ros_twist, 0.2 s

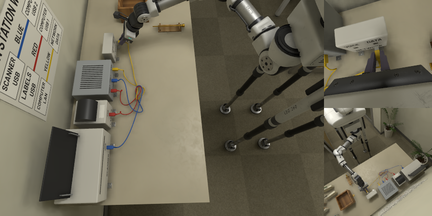R 893 -274 62, 58 -1 -81, 0 -100 1, 13. Base. Camera 688 420 890, 0 -35 -94, -100 3 -2

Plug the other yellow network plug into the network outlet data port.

twist: {linear: {x: 0.006, y: 0.000, z: 0.000}, angular: {x: 0.00, y: 0.00, z: 0.00}}
gripper: {position: 0.007}
cmd_vel: {linear: {x: 0.000, y: 0.000}, angular: {z: 0.00}}
